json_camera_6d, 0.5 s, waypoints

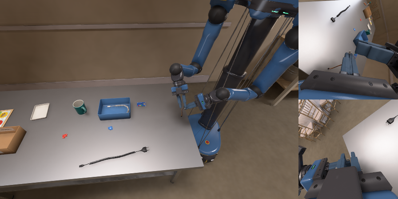R 207 36 885, 21 97 11, -92 16 37, 18. L 237 49 921, -83 36 42, -42 -90 -6, 0. Base. Camera 941, 2 -68 -74
{"right": {"position": [0.207, 0.036, 0.885], "rotation": [-0.338, 0.176, -0.925, -0.917, 0.160, 0.365], "gripper": 0.018}, "left": {"position": [0.237, 0.049, 0.921], "rotation": [-0.357, 0.226, -0.906, -0.422, -0.904, -0.059], "gripper": 0.000}, "base": [0.000, 0.000, 0.000]}

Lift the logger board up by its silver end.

{"right": {"position": [0.144, 0.015, 0.949], "rotation": [0.187, 0.238, -0.953, -0.978, 0.135, -0.158], "gripper": 0.070}, "left": {"position": [0.237, 0.049, 0.921], "rotation": [-0.357, 0.226, -0.906, -0.423, -0.904, -0.059], "gripper": 0.000}, "base": [0.000, 0.000, 0.000]}
